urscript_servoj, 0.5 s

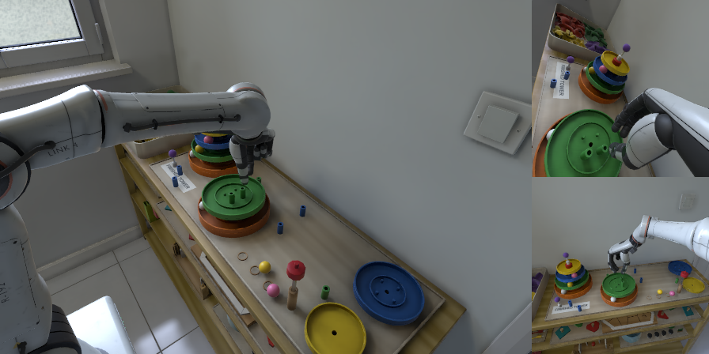R joints -6 5 100 16 60 -76, 605 170 141, 1 0 -100, 63 77 0, 20, tips 21 45 177, 34 86 178, 8 86 178, -14 60 83, -31 57 75. Torso joints 348. Base. Camera 215 -412 663, 50 62 -61, 79 -61 2
servoj([-0.1120, 0.0862, 1.7407, 0.2844, 1.0446, -1.3214])
rq_move(218)
set_thumb([0.021, 0.045, 0.177])
set_index([0.034, 0.086, 0.178])
set_middle([0.008, 0.086, 0.178])
set_ring([-0.014, 0.060, 0.083])
set_little([-0.031, 0.057, 0.075])
set_torso([0.348])
set_base([0.000, 0.000, 0.0000])

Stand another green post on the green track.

servoj([-0.1320, 0.4284, 1.3095, 0.2429, 1.3659, -1.6917])
rq_move(217)
set_thumb([0.021, 0.046, 0.177])
set_index([0.034, 0.087, 0.178])
set_middle([0.008, 0.087, 0.178])
set_ring([-0.014, 0.057, 0.093])
set_little([-0.030, 0.056, 0.082])
